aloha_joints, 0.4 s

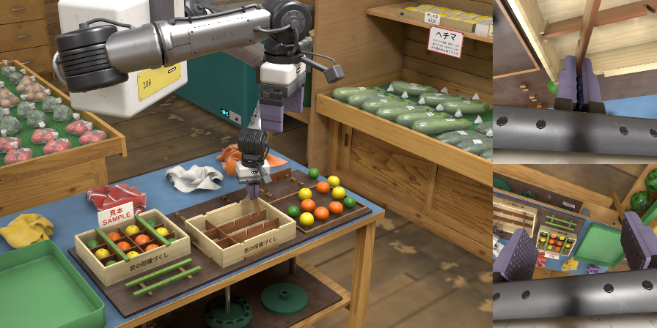R joints 117 51 -103 93 107 -97 42, 537 -313 608, 0 0 -100, 0 -100 0, 94. L joints 41 54 -102 122 34 -67 30, 246 233 110, 0 0 -100, -81 -58 0, 3. Torso joints 564. Base. Camera 901 -1306 1019, -36 82 -44, 92 40 0
[0.722, 0.940, -1.788, 2.129, 0.589, -1.174, 0.518, 0.03, 2.040, 0.884, -1.803, 1.627, 1.871, -1.690, 0.727, 1.00, 0.564, 0.000, 0.000, 0.000]

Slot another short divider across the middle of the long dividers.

[0.637, 0.707, -1.676, 2.077, 0.584, -1.359, 0.980, 0.00, 2.040, 0.883, -1.803, 1.627, 1.871, -1.689, 0.727, 1.00, 0.564, 0.000, 0.000, 0.000]
